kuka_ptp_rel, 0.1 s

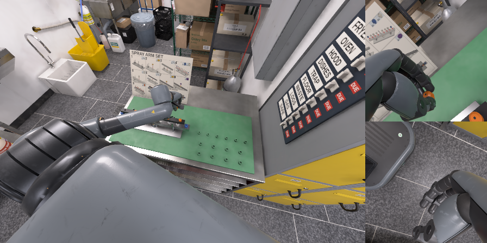R joints -38 12 -8 78 11 -55 -5, 14 -337 701, -78 0 -62, 62 1 -78, 32, tips 17 23 124, 26 71 125, 6 71 124, -15 71 121. L joints -5 54 -25 121 14 -64 55, 494 303 1036, 0 1 -100, -98 -18 0, 6, tips 16 -36 123, 25 -59 125, 6 -58 124, -14 -43 56. Torso joints 877. Base. Head 31 57. Camera 110 36 1618, 46 27 -84, 51 -86 0

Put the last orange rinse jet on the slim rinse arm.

R: GRIP(31.1)
L: PTP_REL {A1 -2.83, A2 1.89, A3 3.31, A4 -0.15, A5 2.40, A6 2.24, A7 -1.10}
L: GRIP(0.2)
